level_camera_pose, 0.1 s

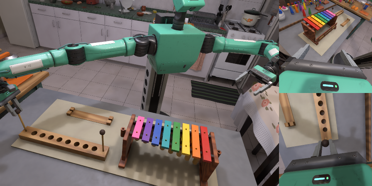R -530 625 608, 26 97 -5, -22 0 -98, 25. L 600 453 733, -76 59 -29, -36 0 93, 110. Base. Camera 811, 6 60 80, 100 -10 0
R368656402526597495478500402025 L650613433424559471464500593110 B500500500

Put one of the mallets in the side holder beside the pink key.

R367653402525597495478500402018
